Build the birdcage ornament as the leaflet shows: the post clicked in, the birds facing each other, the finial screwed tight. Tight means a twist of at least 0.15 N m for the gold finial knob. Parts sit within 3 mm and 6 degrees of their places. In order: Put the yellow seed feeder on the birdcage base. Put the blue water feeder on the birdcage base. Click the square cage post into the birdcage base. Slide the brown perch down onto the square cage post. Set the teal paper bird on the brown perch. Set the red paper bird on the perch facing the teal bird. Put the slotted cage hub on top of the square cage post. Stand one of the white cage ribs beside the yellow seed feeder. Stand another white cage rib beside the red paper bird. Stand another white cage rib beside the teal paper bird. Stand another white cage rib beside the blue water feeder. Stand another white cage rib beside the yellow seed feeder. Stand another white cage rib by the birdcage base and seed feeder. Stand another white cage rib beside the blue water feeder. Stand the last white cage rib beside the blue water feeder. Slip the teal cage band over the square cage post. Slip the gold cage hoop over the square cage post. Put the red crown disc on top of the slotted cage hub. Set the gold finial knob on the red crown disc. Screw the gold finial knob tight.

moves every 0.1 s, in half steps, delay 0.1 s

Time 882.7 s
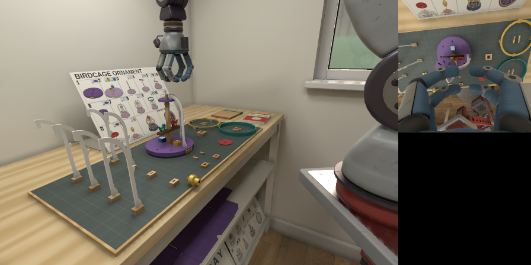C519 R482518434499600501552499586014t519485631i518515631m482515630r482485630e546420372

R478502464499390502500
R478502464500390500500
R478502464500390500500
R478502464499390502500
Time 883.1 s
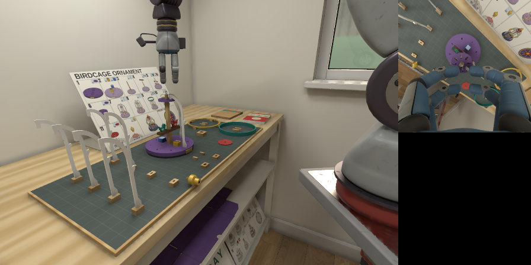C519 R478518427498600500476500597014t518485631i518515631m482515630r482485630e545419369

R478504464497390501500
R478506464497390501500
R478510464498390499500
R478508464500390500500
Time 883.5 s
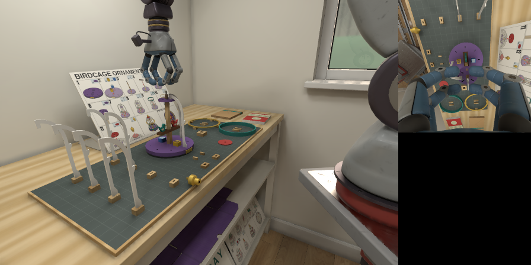C519 R473519419498600498414500551014t519485631i518515631m482515630r482485630e543419367

R476508463500390500500
R478506464497390501500
R478508464498390499500
R478508464498390499500
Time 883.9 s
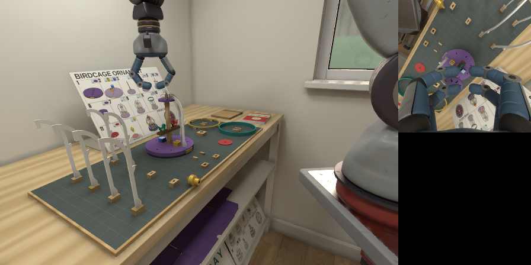C519 R468520411501600497403500475014t519485631i518515631m482515630r482485630e540419365

R476508463500390500500
R477508466500390500500
R478508464500390500500
R478508464498390499500
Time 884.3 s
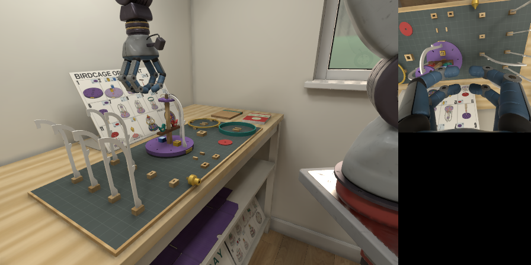C519 R464522404503600498449500414014t518485631i518515631m482515630r482485630e537420362

R477508461498390499500
R478508464500390500500
R478508464500390500500
R481508467501398498500
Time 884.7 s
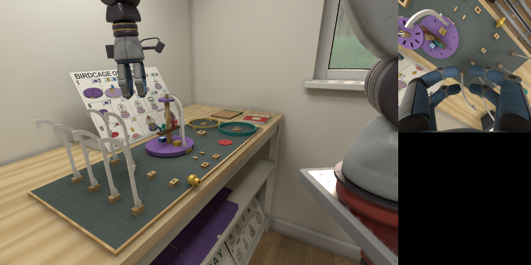C519 R459524396504600501525500403014t519485631i518515631m482515630r482485630e534421358

R482506469501410498500
R486504477500432500500
R490502486499456502500
R495502494499478502500
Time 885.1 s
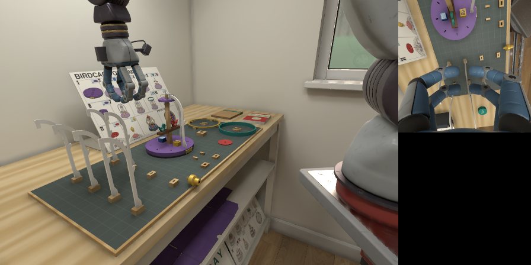C519 R455525390504600504578499437014t519485631i518515631m482515630r482485630e532421355

hold
hold
hold
R501508498
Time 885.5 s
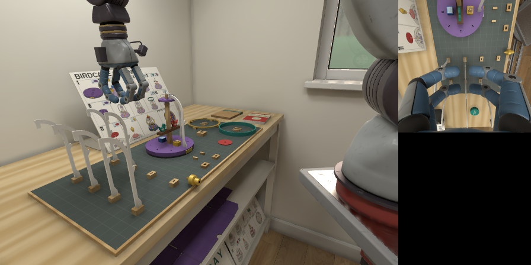C519 R455525389503600504584500445014t518485631i518515631m482515630r482485630e532421355

R503518499502500501500
R503534499
R503546499
R501552498
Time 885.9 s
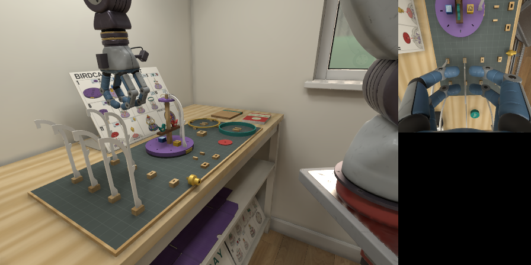C519 R455530389503600505584500445014t518485631i518515631m482515630r482485630e531421355

R501546498t500503500i500498500m500499500r500501500
R500532500t500506500i500495500m500495500r500505500
R500518500i500495500
R500506500t500504500i500495500m500495500r500505500
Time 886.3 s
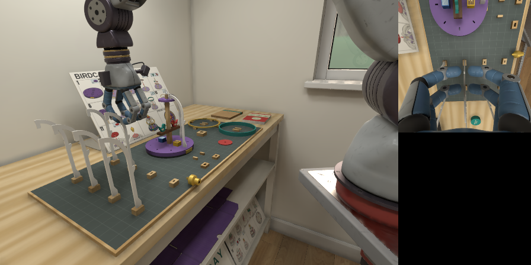C519 R455539389503600505584500445008t519489631i518512631m482513630r482487630e528424357

Rt500504500i500495500m500495500r500505500
Ri500495500m500495500r500505500
Rt500504500i500495500m500495500r500505500
Rt500501498i500496497m500496497r500504497
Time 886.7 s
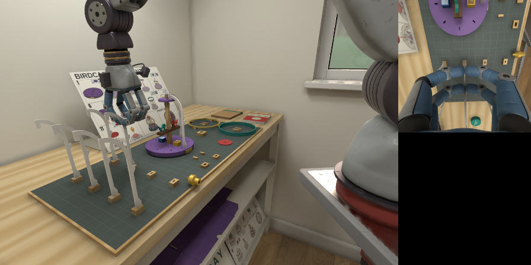C519 R455539389503600505584500445000t519493631i518507631m482508631r482492631e528424357

R500496500t500508493i500487490m500487490r500514490
R500488500t500504496i500491494m500491494r500509494
R500476500500508500500t500500499i500499499m500498499r500502499
R500468500500520500500t500499500
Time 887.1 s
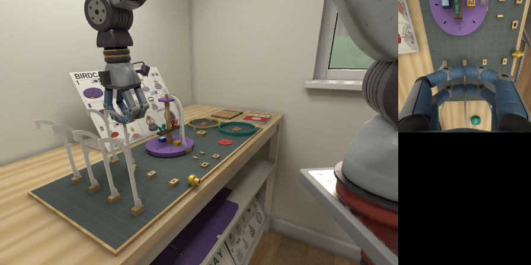C519 R455537389503600505583500445000t519494629i518505629m482507630r482493630e528424356

R500460500500542500500t500499500i500500499
R500454500500564500500
R499450502499584502500i500499500
R499452502499598502500t500504498i500495497m500493496r500507496
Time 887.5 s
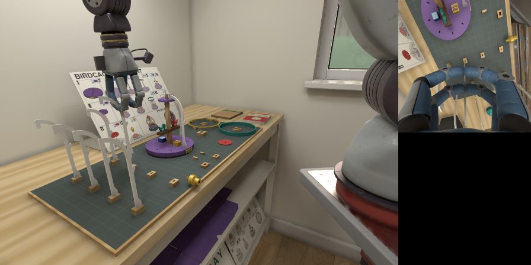C519 R455529389504600504559501420000t519492630i518506629m482508630r482492630e531422355

R504458508497604501500t500511493i500484489m500483488r500517488
R506464514497606501500t500513491i500481486m500480485r500520485
R511476524499606502500t500508495i500488492m500485490r500515490
R515486534500606500500t500503498i500494496m500491495r500509495
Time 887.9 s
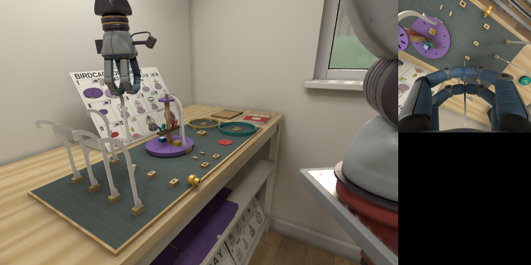C519 R456520391503600500489500401000t519494628i518505628m482507630r482493630e534420356

R519496540500606500500t500498501i500501500m500497499r500503499
R520500544501606503500t500497501i500502501m500498499r500502499
R520506542501606503500
R519510540502606501500
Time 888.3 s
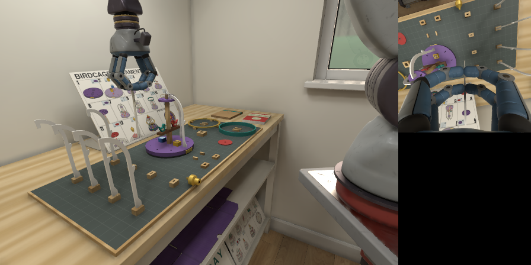C519 R460519399501600498424500435000t519491630i518506629m482508630r482492630e536420359

R516522534502606501500t500507495i500490493m500488492r500512492
R514530529502604501500t500514490i500480485m500478484r500522484
R513538527502602501500t500517487i500477480m500474478r500526478
R510540522503596499500t500512492i500483487m500478484r500522484
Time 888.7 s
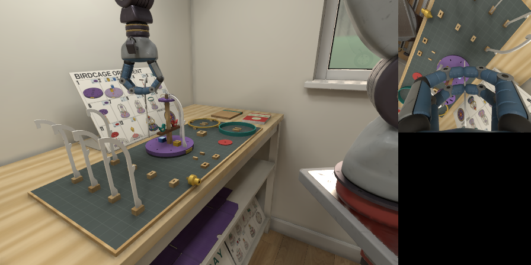C519 R463524406500600499400500504000t519494628i518504628m482507630r482493630e537420362

R507538517503580499500t500507495i500488491m500483488r500517488
R507536513502558501500t500503498i500493496m500488493r500512493
R504526508502534501500t500498500i500500499m500494497r500506497
R501516503500516500500t500496501i500504501m500498499r500502499
